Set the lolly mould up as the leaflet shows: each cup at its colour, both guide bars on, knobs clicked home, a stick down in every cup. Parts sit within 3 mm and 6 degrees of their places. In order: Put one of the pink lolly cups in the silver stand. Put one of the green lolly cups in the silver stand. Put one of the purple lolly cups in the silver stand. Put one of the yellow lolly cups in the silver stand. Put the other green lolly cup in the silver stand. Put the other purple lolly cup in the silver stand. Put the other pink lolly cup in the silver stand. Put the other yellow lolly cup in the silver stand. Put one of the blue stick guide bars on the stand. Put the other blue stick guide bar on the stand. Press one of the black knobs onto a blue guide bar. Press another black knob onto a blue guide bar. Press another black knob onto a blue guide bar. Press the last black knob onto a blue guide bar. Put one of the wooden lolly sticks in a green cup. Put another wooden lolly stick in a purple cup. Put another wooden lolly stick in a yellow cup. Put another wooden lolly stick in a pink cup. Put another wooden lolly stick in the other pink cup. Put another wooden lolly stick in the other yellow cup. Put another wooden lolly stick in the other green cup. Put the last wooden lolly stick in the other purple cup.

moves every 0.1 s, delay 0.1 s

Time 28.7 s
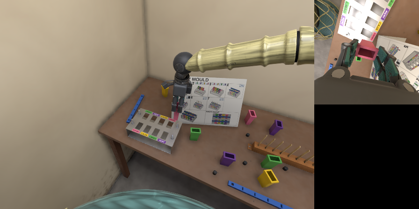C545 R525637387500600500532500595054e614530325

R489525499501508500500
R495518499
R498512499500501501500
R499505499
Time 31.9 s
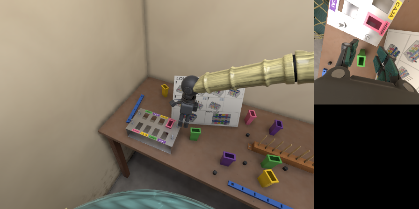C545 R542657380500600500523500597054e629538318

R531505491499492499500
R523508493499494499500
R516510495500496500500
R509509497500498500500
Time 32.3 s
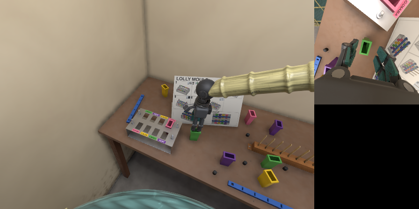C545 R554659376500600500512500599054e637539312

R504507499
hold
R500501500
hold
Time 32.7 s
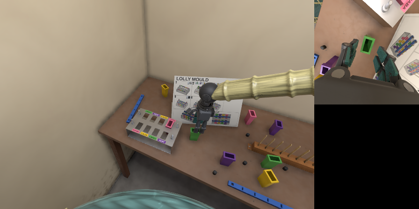C545 R556662376500600500511500599054e637540312

hold
R497506500500500500497
R495513500500499500493
R496516500
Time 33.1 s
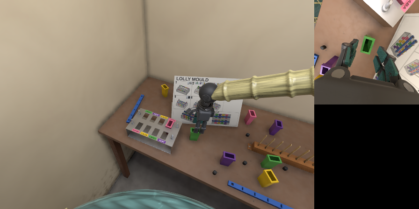C545 R556663376500600500511500599053e637541313

R497515500500500500497
R498512500
R499509500
R500505500
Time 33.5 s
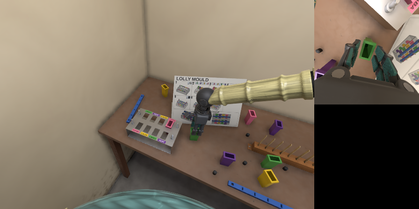C545 R554669375500600500510500599044e635545315

hold
R500500500
R499500500500500500480
hold
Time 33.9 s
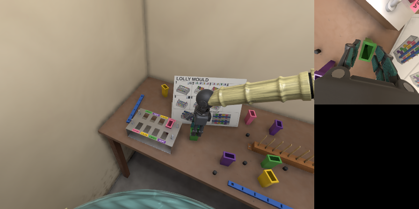C545 R555671376500600500510500599044e635546316

hold
hold
hold
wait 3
R499488500
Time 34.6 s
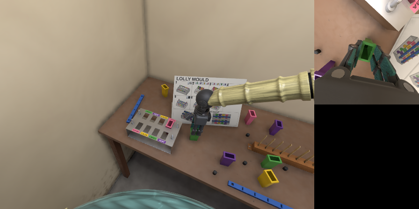C545 R554671376500600500510500599033e635546316

R497475500500499500500
R491464499500496500500
R484457498500492499500
R479453498500490499500
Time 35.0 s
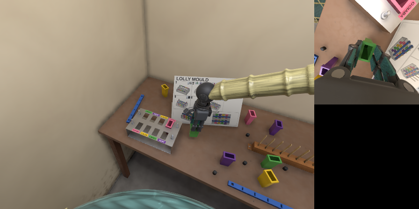C545 R551656375500600500504500600033e634537313

R476453499500490500500
R473455499500488500500
R471458500499487500500
R466468502499485500500
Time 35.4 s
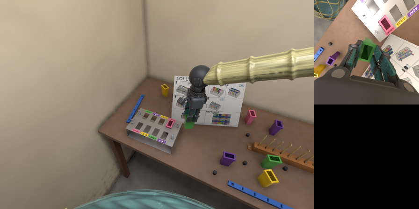C545 R539636375500600500486500599033e629527313

R462479504500483500500
R461490506500482500500
R462497509500482500500
R463503511500482500500
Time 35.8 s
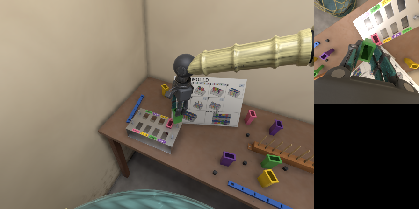C545 R525630377501600500463501593033e621526318

R463505513500483501500
R464507514500483501500
R465508516501482500500
R466509518501482500500
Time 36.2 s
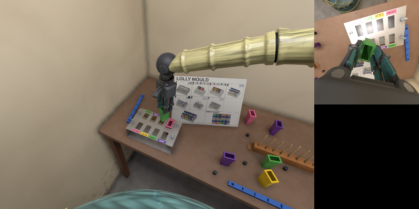C545 R507633384500600499437501577033e605533330

R467509521501483500500
R468509523501483501500
R470510524501482501500
R474513523501484500500
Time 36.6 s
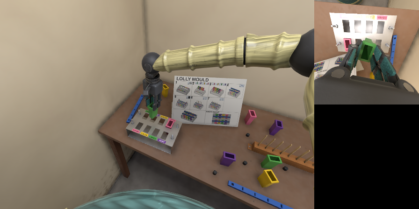C545 R492637394500600499418500557033e592541338

R478514521501486500500
R483515518501489500500
R489517513501492500500
R494514507
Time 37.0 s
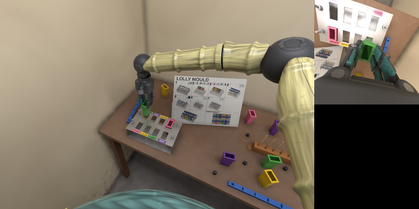C545 R485644401500600500409501542033e583549342

R498510502500499500500
R500505500
hold
hold
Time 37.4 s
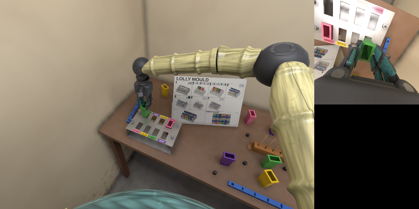C545 R484647402500600500409501541033e582551343

hold
hold
R501500500
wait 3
R499511500
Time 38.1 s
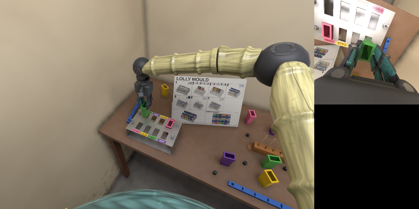C545 R484647402500600500409501541033e582551343

R499523500
R499532500
R500535500
R500531500
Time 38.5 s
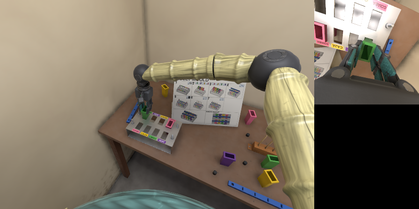C545 R484660402501600499409501541033e580559344

R500524500
R500516500
R500513499
R500507500
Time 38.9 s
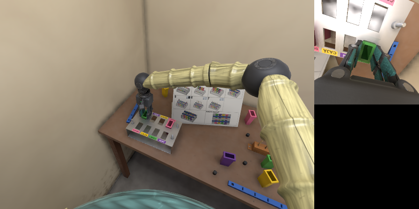C545 R484669402500600500409500541033e579564345

R500502500
hold
hold
R501502500501500500510
R501502500501500500507
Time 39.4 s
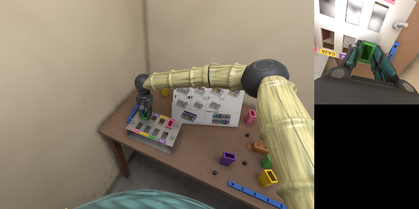C545 R484669402500600500409500541036e579564345

R500501500
hold
R499493499
R500481499
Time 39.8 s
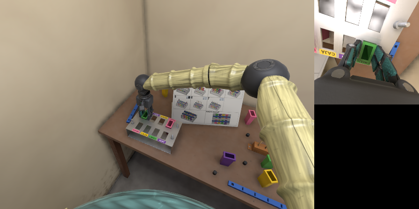C545 R484668402500600500409500541040e579564345

R504470498
R511463494500499500500
R522466487500499500507
R535479478499499500500
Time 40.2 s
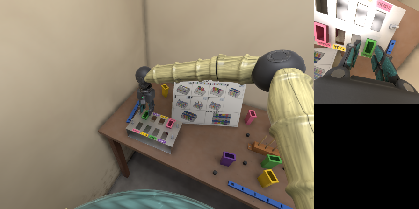C545 R489654399500600501409500541041e587554342

R544490473499498500512
R547496472499498500500
R547498472499498500506
R546499471499498500500
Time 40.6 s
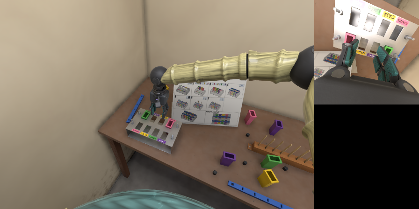C545 R509651387500600501408500538058e607548334

R546499472499498500505
R547500472
R547501471499499499505
R547501471499498499500
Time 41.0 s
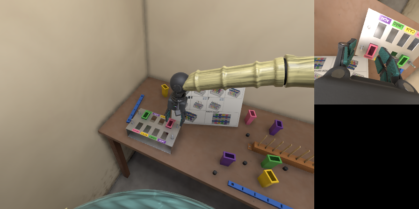C545 R529651375500600500407500536068e626545322

R547502472500498500506
R547503472500498500500
R547503472
R546504472499498499500
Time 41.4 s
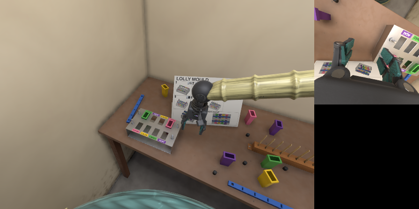C545 R550652363500600501406499533074e644543306

R545504472
R546505472499498500500
R546506473
R545506474499499499500
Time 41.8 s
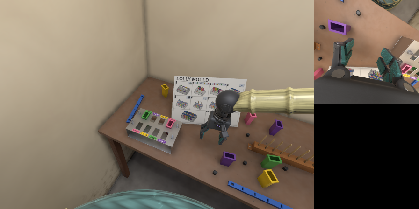C545 R568654352499600500405499531074e656543293

R541507475499499499500
R535509478500498499500e522508463
R529511482e517511471
R522512487
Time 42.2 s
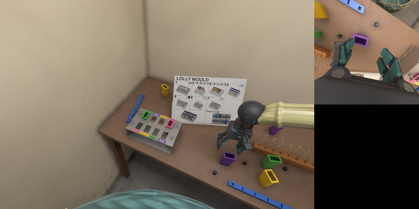C545 R585657342500600501404499529074e668545274

R514512492
R506510496
R502506498
hold
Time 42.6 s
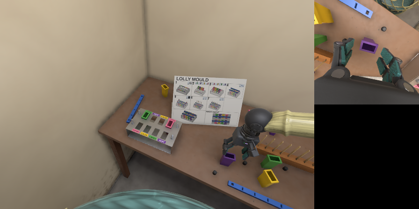C545 R590662338500600500404500529074e672549268

hold
hold
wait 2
R499500501
hold
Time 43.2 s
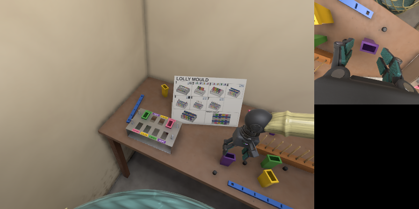C545 R591662338500600500404500529074e672549268

hold
hold
R496506500500499500497
R494512501500499500494
R495515501
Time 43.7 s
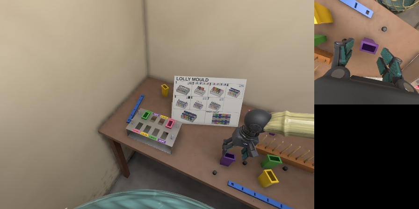C545 R590664339500600500404500528069e671550271

R497514501500500500497
R498512500
R499510500
hold
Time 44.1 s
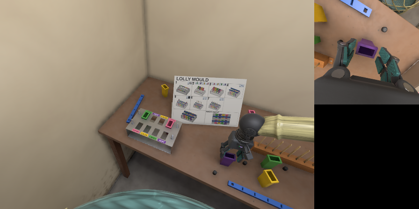C545 R588670339500600500404500528065e670553274

R500501500
R500500500500500500480
hold
hold
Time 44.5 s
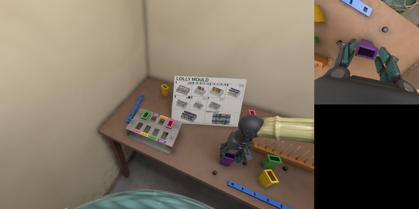C545 R589671339500600500404500528054e670553274

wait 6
R500501500
hold
hold
R499489500500501500500
R496477502500502500500
R485469509500508500500e494487506
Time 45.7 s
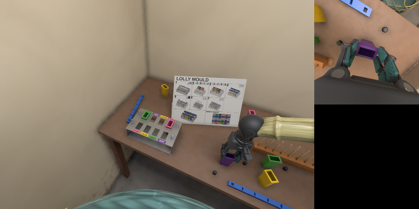C545 R588669339500600500404500528054e670552273

R473468516500514500500
R467471521499516500500
R465475522499517500500
R465478522500518501500
